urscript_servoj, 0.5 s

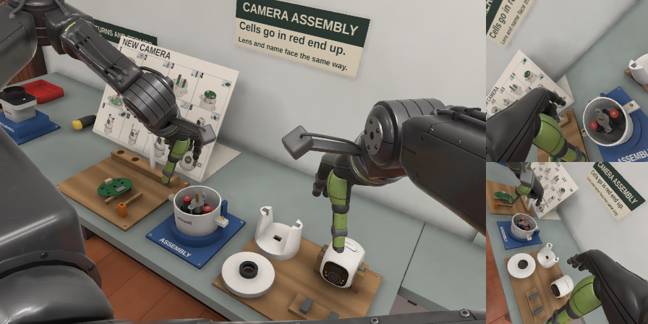R joints -39 129 45 118 111 -39 6, 439 -162 239, 0 -1 -100, 68 74 -1, 96, tips 15 -12 123, 21 106 124, 4 106 125, -13 107 122, -28 104 102. L joints 107 41 -109 129 60 -93 103, 426 175 149, -4 16 -99, -95 -30 -1, 63, tips 15 7 124, 15 -99 125, 7 -44 74, -10 -40 66, -22 -39 59. Torso joints 459. Base. Camera 26 -361 608, 61 56 -55, 71 -70 7
servoj([-0.6853, 2.2499, 0.7767, 2.0624, 1.9421, -0.6753, 0.1107]) # right
rq_move(0) # right
set_thumb([0.015, -0.012, 0.123]) # right
set_index([0.021, 0.106, 0.124]) # right
set_middle([0.004, 0.106, 0.125]) # right
set_ring([-0.013, 0.107, 0.122]) # right
set_little([-0.028, 0.104, 0.102]) # right
servoj([1.8633, 0.7075, -1.9106, 2.2471, 1.0539, -1.6275, 1.8021]) # left
rq_move(87) # left
set_thumb([0.015, 0.007, 0.124]) # left
set_index([0.015, -0.099, 0.125]) # left
set_middle([0.007, -0.044, 0.074]) # left
set_ring([-0.010, -0.040, 0.066]) # left
set_little([-0.022, -0.039, 0.059]) # left
set_torso([0.459])
set_base([0.000, 0.000, 0.0000])

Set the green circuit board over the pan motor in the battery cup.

servoj([-0.6851, 2.2499, 0.7787, 2.0596, 1.9462, -0.6784, 0.1071]) # right
servoj([1.8964, 1.3080, -1.9994, 2.3833, 0.9043, -1.2537, 1.4333]) # left
rq_move(169) # left
set_thumb([0.015, -0.015, 0.109]) # left
set_index([0.016, -0.076, 0.107]) # left
set_middle([0.006, -0.043, 0.073]) # left
set_little([-0.021, -0.039, 0.059]) # left
set_torso([0.457])
set_base([0.000, 0.000, -0.0005])
